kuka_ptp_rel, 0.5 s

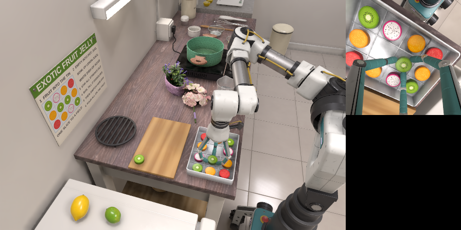R joints 110 21 -91 131 101 -85 12, 398 56 20, 0 0 -100, -14 99 0, 34, tips 0 -22 199, 20 12 200, -21 12 200. Torso joints 251. Base. Camera 303 640 808, 30 -66 -69, -91 -41 0

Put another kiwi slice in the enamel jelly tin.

PTP_REL {A1 0.73, A2 0.07, A3 0.98, A4 -0.19, A5 1.32, A6 -0.52, A7 -0.17}
GRIP(39.7)
SET_thumb({thumb_x 0.0, thumb_y -8.1, thumb_z 1.3})
SET_index({index_x 8.2, index_y 4.3, index_z 1.8})
SET_middle({middle_x -8.4, middle_y 5.3, middle_z 1.6})
